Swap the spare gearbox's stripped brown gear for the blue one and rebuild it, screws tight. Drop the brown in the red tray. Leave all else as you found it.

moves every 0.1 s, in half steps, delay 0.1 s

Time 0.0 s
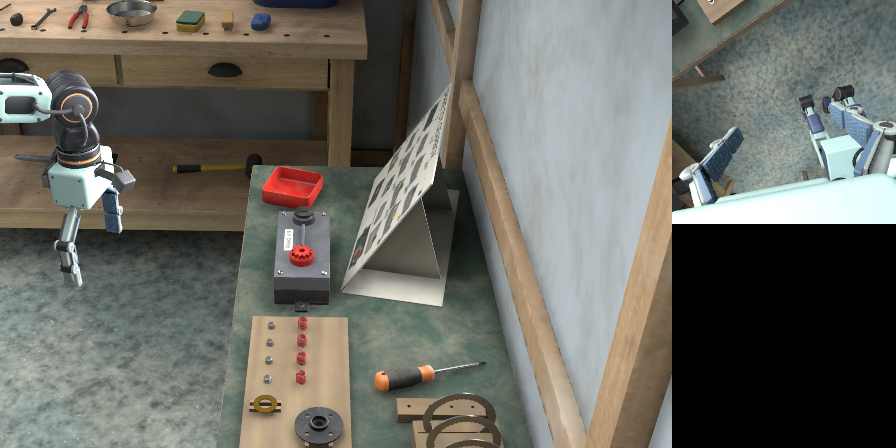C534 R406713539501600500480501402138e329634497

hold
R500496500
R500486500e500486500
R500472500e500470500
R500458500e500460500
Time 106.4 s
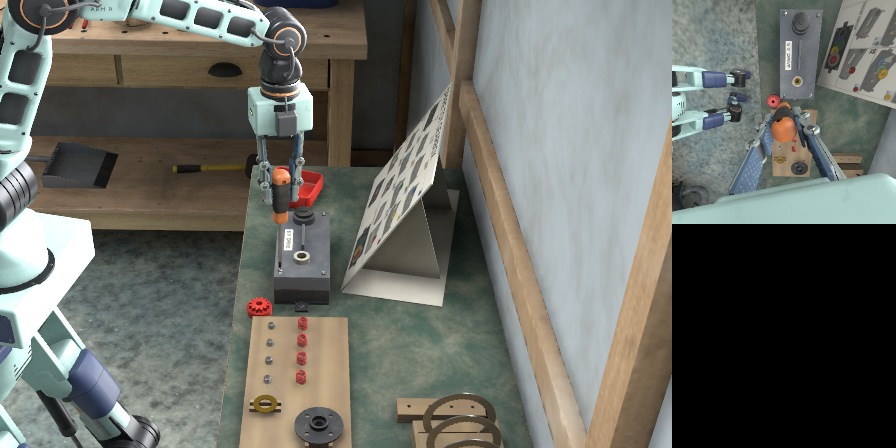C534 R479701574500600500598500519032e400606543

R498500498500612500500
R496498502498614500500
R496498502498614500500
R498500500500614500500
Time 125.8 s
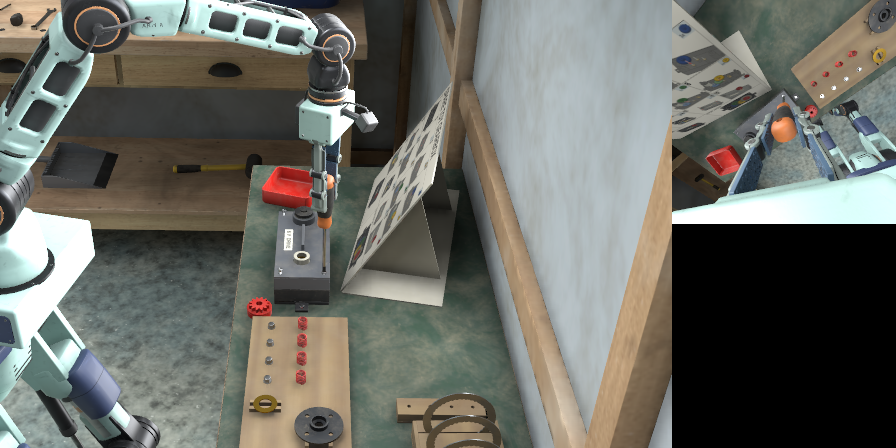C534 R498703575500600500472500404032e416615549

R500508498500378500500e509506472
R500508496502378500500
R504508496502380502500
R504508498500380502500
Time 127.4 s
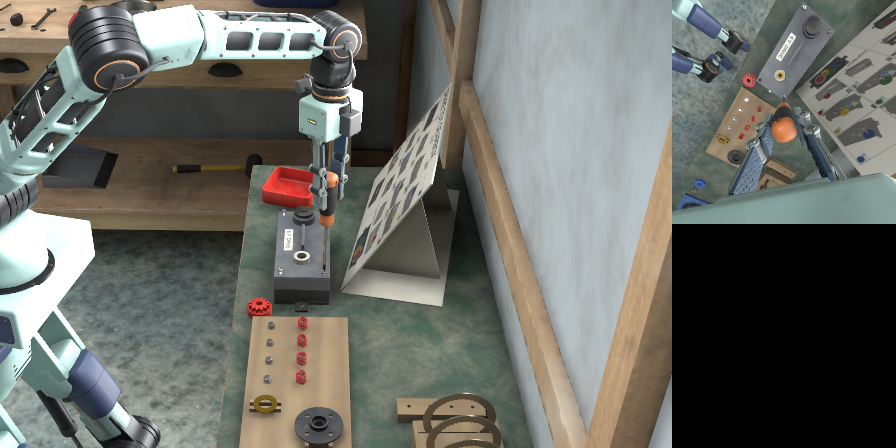C534 R500702575500600500570500572032e424622532

R498500496500614500500
R498500498500616500500
R498498500498614500500
R496498502498614500500
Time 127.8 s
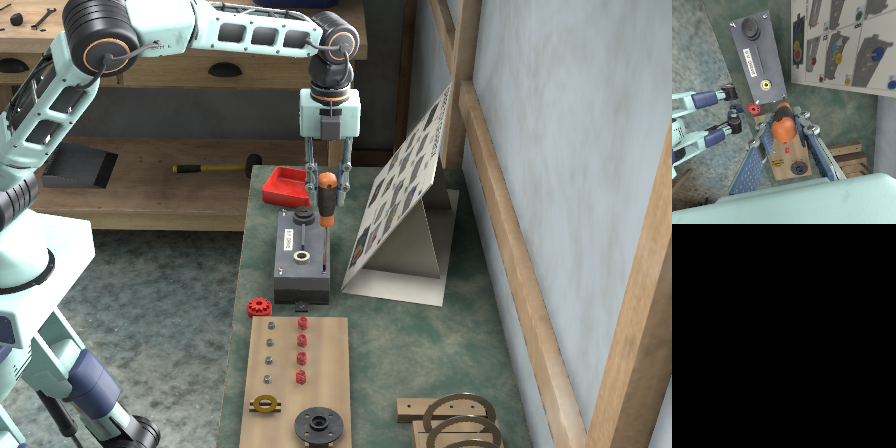C534 R499702574500600500600500495032e420618537

R498498502498612500500
R498500500500612500500
R498500500500612500500e493494514
R498500502500614500500
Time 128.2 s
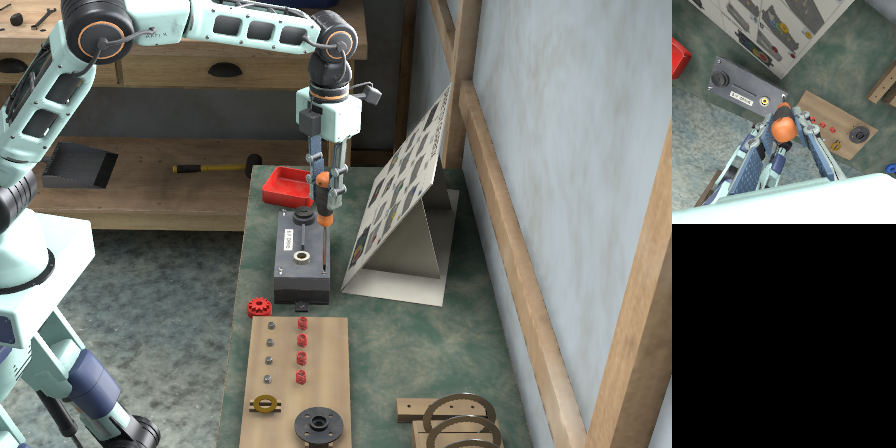C534 R498702575500600500562500422032e418616543

R500500504498614500500
R500500506498614500500
R498498502500614498500
R498498500500612498500
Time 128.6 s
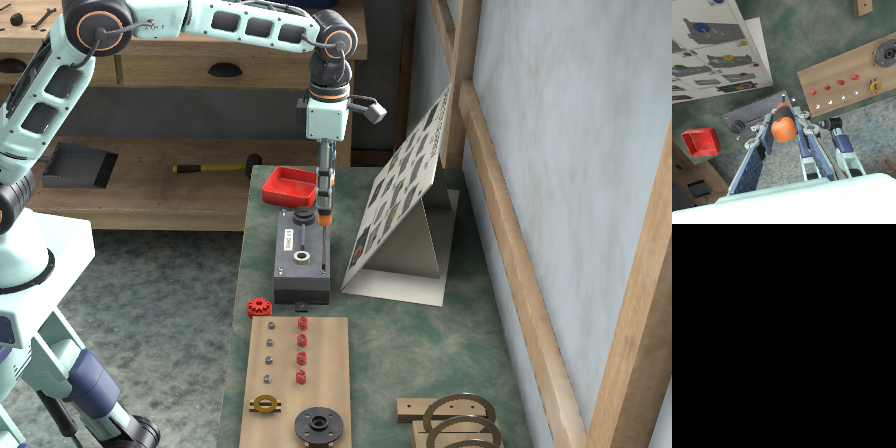C534 R498702576500600500481500402032e417615547

R500498500500614500500
R502502506498614500500
R504502504498614500500
R504500502498614500500
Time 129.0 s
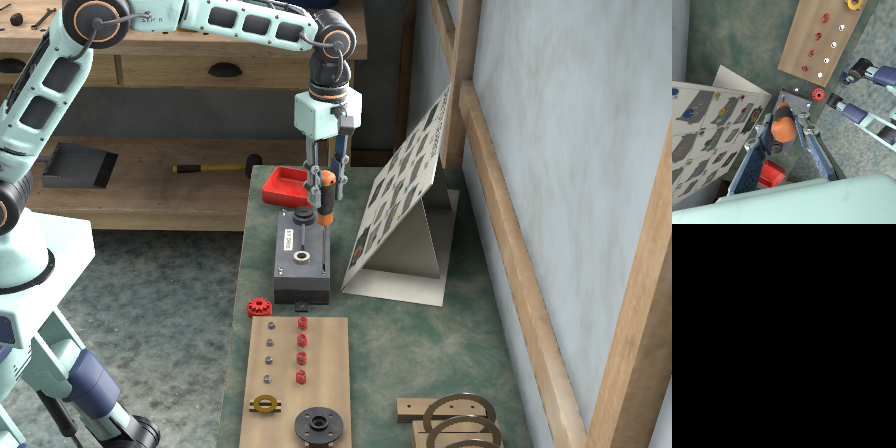C534 R498702576500600500414500450032e415615552

R504500500500614500500
R500502500500614498500e497498512
R500502502498604498500
R502500498500566500500
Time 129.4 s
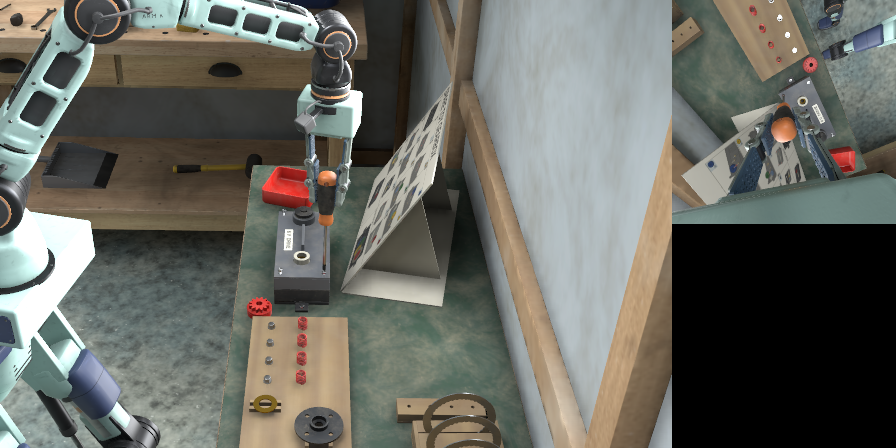C534 R499702576500600500405500532032e415615555

R502500500500524500500
hold
hold
R498504500
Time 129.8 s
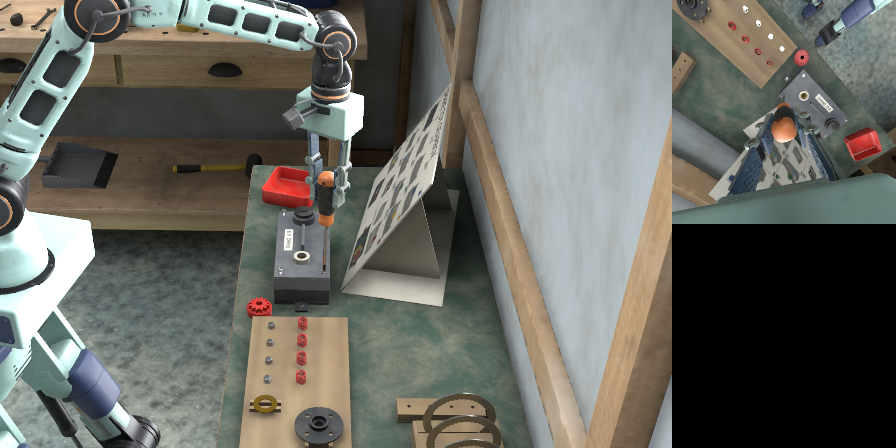C534 R499702576500600500413500550032e415615557

R500510498500496500500
R500508500500476500500
R500506500500450502500
R500506500500416502500
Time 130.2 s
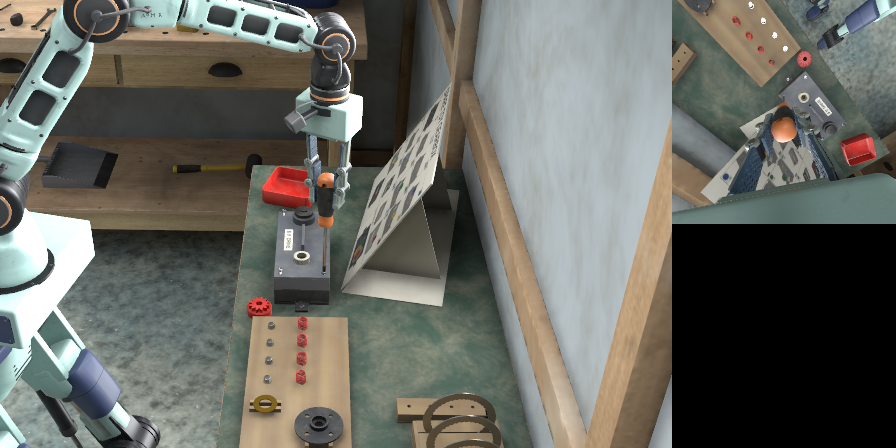C534 R499703576500600500408501538032e415615556

R496506496502394500500
R496506496502382500500
R498506500500380502500
R500506500498378502500
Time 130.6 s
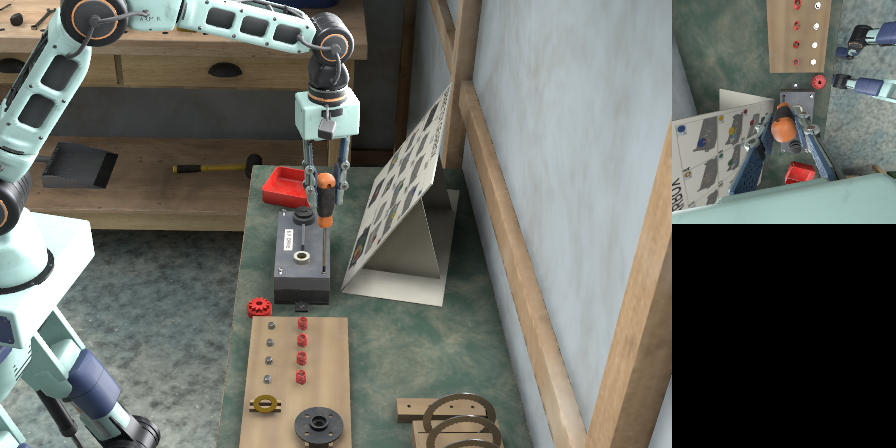C534 R498703576501600500408501461032e415614553

R496506498500380500500
R496506494502380500500
R500506494502380502500e510506469
R502506496500378502500
